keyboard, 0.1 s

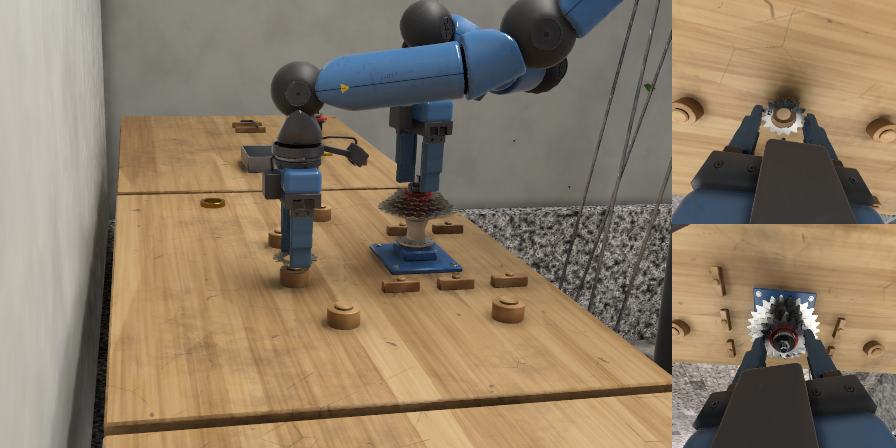R 131 302 1319, 0 100 0, -47 0 88, 56. L -44 382 1198, 0 100 0, -22 0 98, 60. Base. Camera 430, 1 27 96, 100 -3 0

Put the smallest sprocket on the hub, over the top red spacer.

R> r9 w4 L> d10 r17 w7 x12
